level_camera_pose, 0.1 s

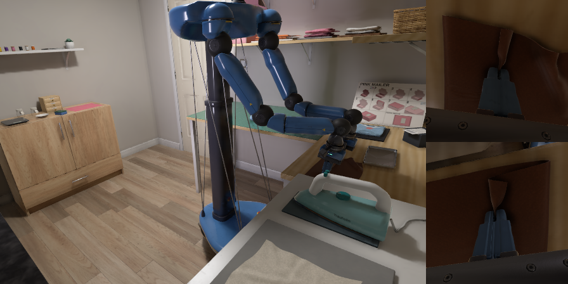R 470 560 999, -13 99 11, -75 -17 64, 2. L 588 560 1129, -12 99 11, 75 16 -64, 2. Base. Camera 1380, -2 36 93, 100 6 0
R618640500487599511425483564002 L647640532488599511575516436002 B500500500

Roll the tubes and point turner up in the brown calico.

R617640500487599511425483564000 L647641532487599511575517436000
